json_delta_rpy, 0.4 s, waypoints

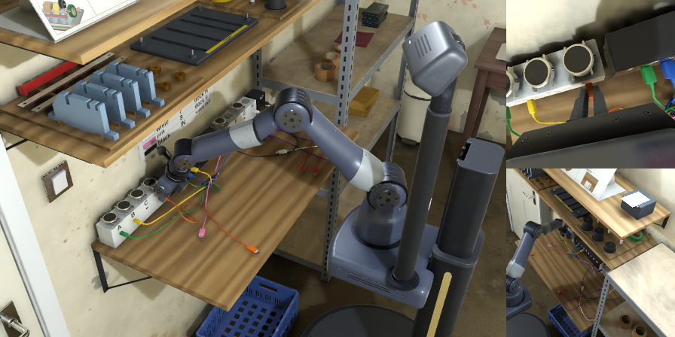R 685 229 971, 46 -1 -89, -2 -100 0, 12. Base. Camera -215 1256 2085, 39 -69 -60, -88 -48 -1

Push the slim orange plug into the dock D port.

{"arm": {"position": {"x": 3.2, "y": 0.1, "z": 0.5}, "rotation": {"roll": 0.2, "pitch": -1.3, "yaw": 0.5}, "grip": 0.00}}
